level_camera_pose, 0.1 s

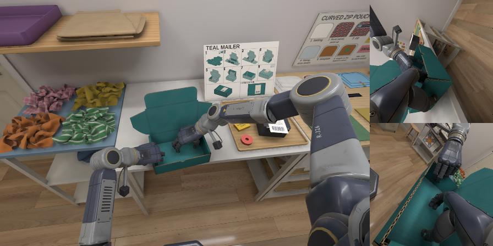R 7 650 424, -4 99 13, -98 -2 -19, 59, tips 14 9 124, 24 83 125, 6 83 125, -10 41 65, -21 40 59. L -131 631 359, -6 88 47, -98 4 -22, 9, tips 16 -36 123, 24 -61 124, 7 -60 124, -11 -44 56, -22 -42 51. Base. Head -7 49. Camera 1488, 0 75 66, 100 0 0
R502663356496599513402498481059t500500500i500500500m500500500r500500500l500500500 L467658340494588547402504478009t500500500i500500500m500500500r500500500l500500500 B500500500 E500500

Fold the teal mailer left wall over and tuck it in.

R502666356495599513402498481058t500502501i500499501 L468658340489588546403500476000t500498500i500501500m500501499r500501500l500500501 E501500
